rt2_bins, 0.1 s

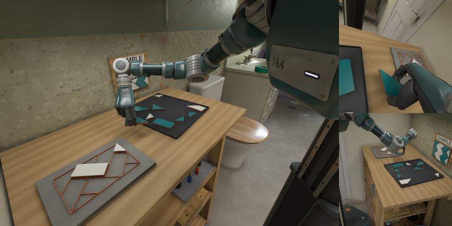R 473 -313 71, -2 -5 -100, -19 98 -4, 44, tips 15 17 124, 24 76 125, 7 76 125, -10 42 56, -22 42 51. Base. Camera 294 263 424, 3 -87 -49, -100 -2 -1

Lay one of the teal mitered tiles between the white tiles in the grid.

0 130 135 128 128 128 143 176 128 128 128 128 128 128 127 127 127 128 128 128 128 128 128 128 128 128
